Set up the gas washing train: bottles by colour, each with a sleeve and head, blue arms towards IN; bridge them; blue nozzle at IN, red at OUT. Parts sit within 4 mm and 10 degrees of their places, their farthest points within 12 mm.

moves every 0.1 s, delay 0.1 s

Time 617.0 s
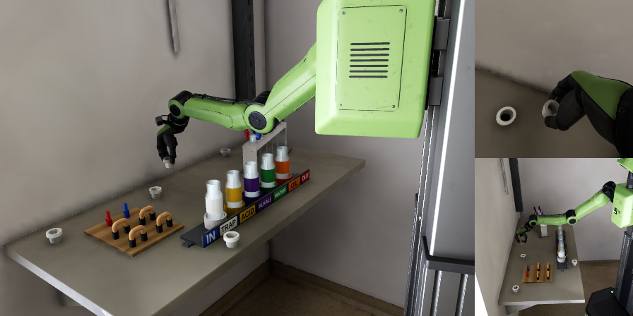C519 R440613577500600500442500582033t515523624i524570625m506571625r490543556e520570520

R519489461500499500500
R520489457500497500500
R522489455500496500500
R522488454499495499500
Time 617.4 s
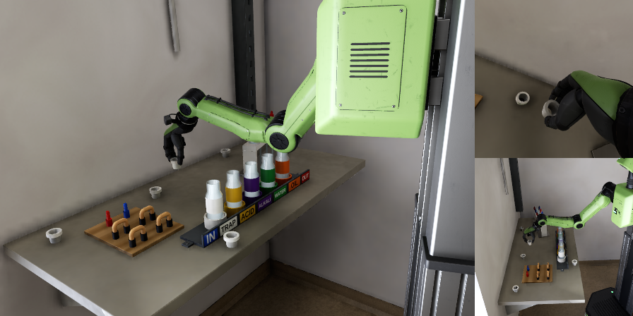C519 R449609561499600501440499580032t515523624i524570625m506571625r490543556e533580515

R522488454499494499500
R521488454499493500500
R522489454499492500500
R522488454500491499500
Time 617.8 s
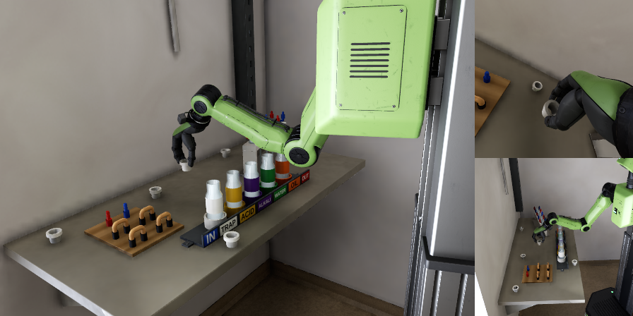C519 R459604542499600500434499575032t515523624i524570625m506571625r490543556e543587508

R522489454500489499500
R521490454500488499500
R521492454499487500500
R521493457500487500500
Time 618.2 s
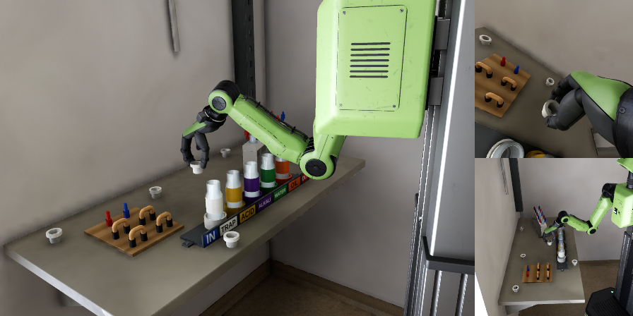C519 R469600526500600500424499565032t515523624i524570625m506571625r490543556e549591501

R520494462500488499500
R516495471499491499500
R511496479499494500500
R506498489
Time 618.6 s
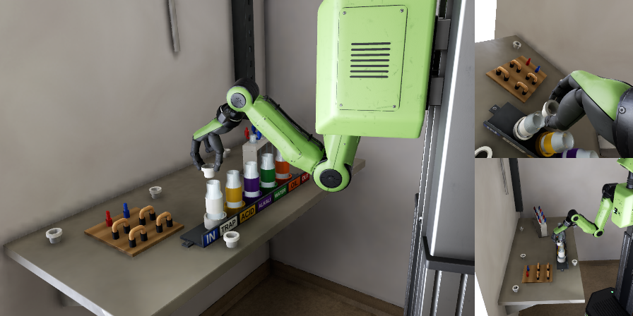C519 R478597511500600500415500552032t515523624i524570625m506571625r490543556e555595491

R502499496
R500500499500499499500
R499500500
hold
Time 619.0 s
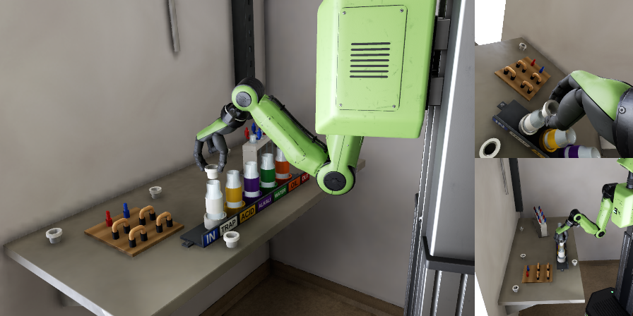C519 R479596508500600500413500549032t515523624i524570625m506571625r490543556e556595489

hold
hold
R500506500t502525492i498486496m500486495
R500513500t502526492
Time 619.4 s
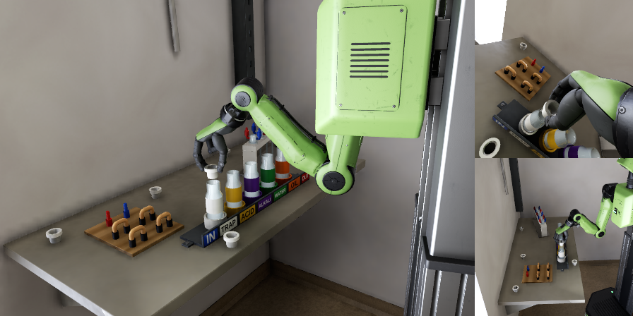C519 R479596508500600500413500549032t515523624i524570625m506571625r490543556e556595489

R501514500t502527492
R500512500
R500511500
R500512500500500500500
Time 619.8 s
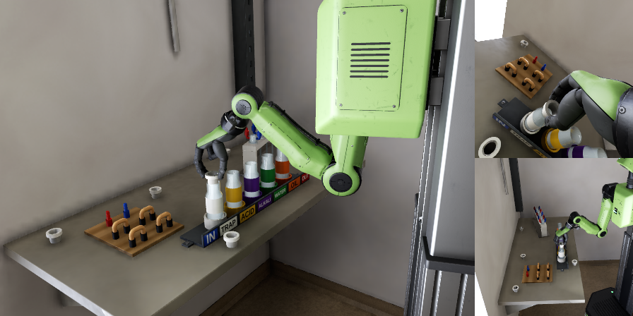C519 R479602508500600500413500549032t514523624i523570625m506571625r490543556e559596488

R500512500
R500511500500499500500
R501508500
hold
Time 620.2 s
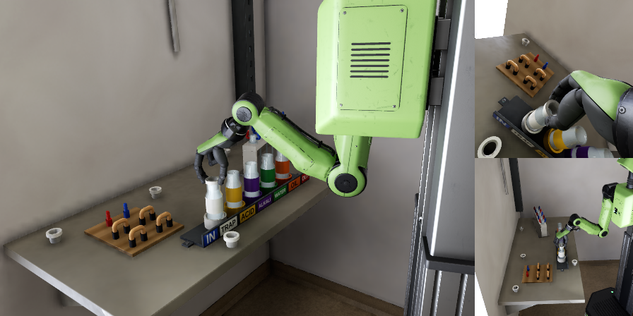C519 R479605508499600500412499548032t514523624i523569625m506571625r490543556e562596486

hold
R500502500t502521495i499490498m500490497
R501500500t501507498i500497499m500496499
R500500500t500499500i500501500m500501500
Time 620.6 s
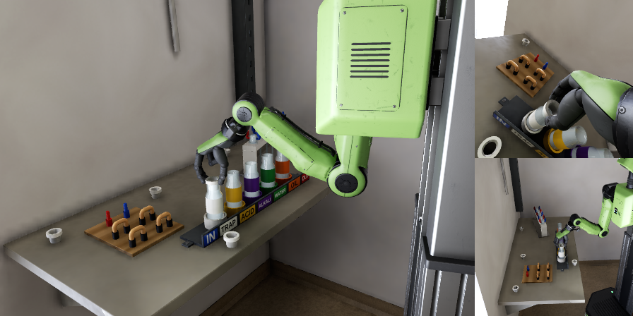C519 R479605508500600500412500548033t514523624i523570625m507571625r490543556e562596486

R500500500t500498500i500502500m500502500
Rt500497500i500503500m500503500
Rt500497500i500504500m500504500
Rt501495500i500505500m500505500r500498504
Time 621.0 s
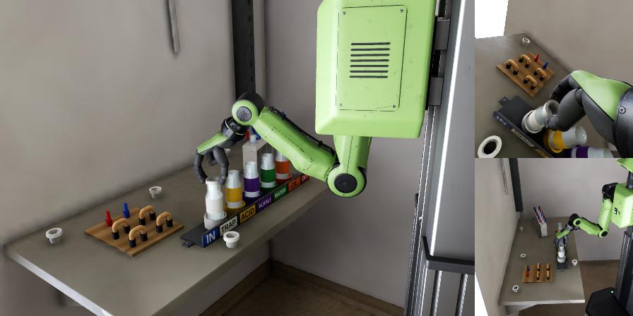C519 R479605508500600500412500548039t514520624i524573625m507574625r490543556e562596487

Rt501497500m500502500r500499505
R500497500m500501500r500499505
R500488500500501500500r500499506
R499480501t500497500i500503500m500503500r500499505
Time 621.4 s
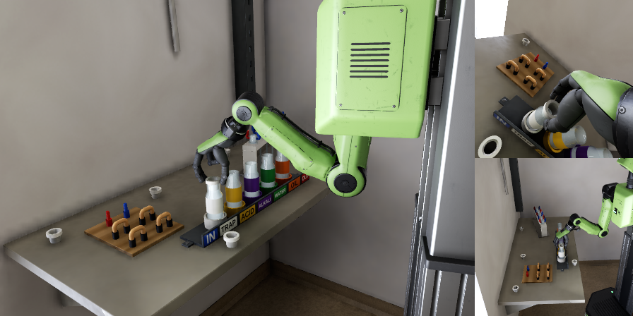C519 R479604508500600500412500548046t515516624i524577625m507577625r490541561e562596487

R493479505500502500500r500499504
R486484511500503500500
R475495520500504500500
R467504527500505500500
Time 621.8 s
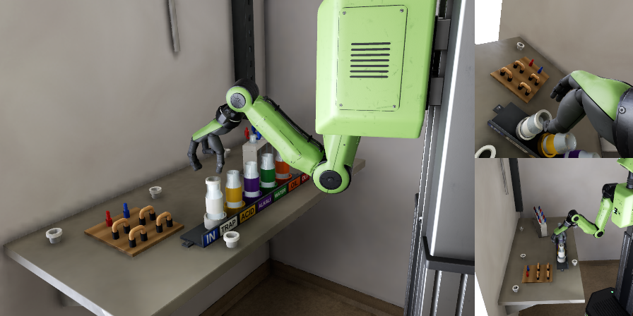C519 R475597511500600500414500551051t515514624i524579625m507580625r490540566e554595490

R464511533500506500500
R465515536500507500500
R467518537500507500500
R469520538500506501500
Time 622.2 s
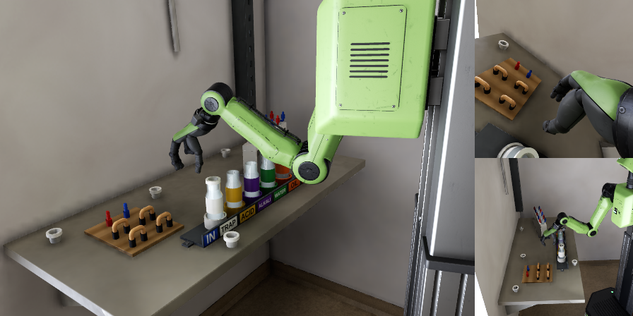C519 R460602524501600499419501559051t515514624i524580625m507580625r490540566e543591497

R470521539501506501500
R471522539501505501500
R471522539501504501500
R472522539501504501500
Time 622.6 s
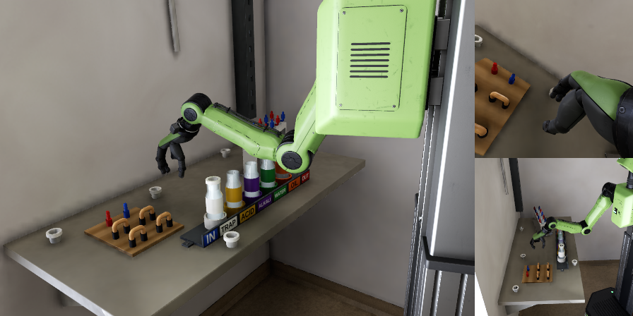C519 R447611540500600499424501565051t515514624i524580625m507580625r490540566e534586504

R473521538500503500500
R474520537500502500500
R475518534501502501500
R479516529
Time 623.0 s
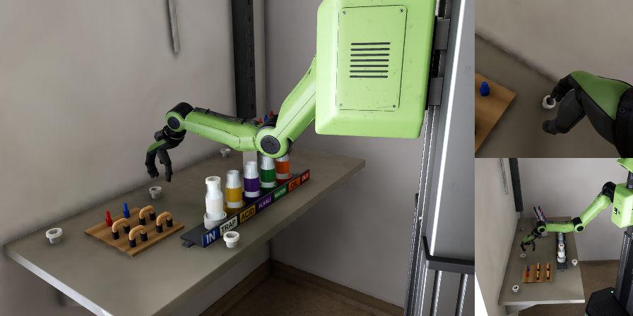C519 R433621556501600499427501568051t515514624i524580625m507580625r490540566e518575511

R484513523
R489509517
R494504509
hold
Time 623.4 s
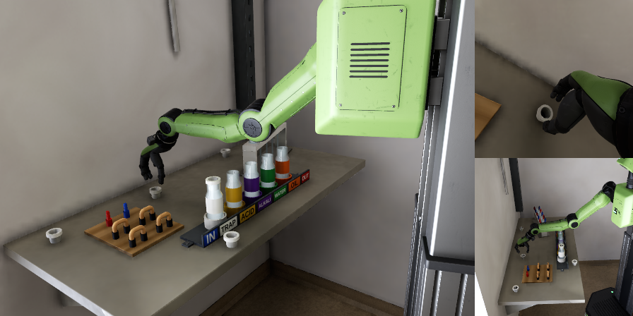C519 R428625563500600499427500569051t515514624i524580625m507580625r490540566e511567513

hold
hold
R500508500500499500500t500502500
R500516500t501506500i500498500m500498500r500500499
